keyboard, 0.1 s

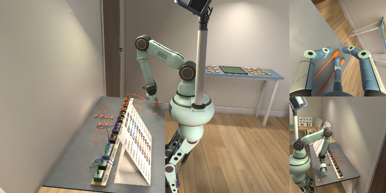R 97 784 1727, 9 66 75, 93 -33 18, 30, tips 0 -23 146, 20 11 146, -20 11 147. Base. Camera 843, 2 41 91, 100 -4 0

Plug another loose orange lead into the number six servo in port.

-
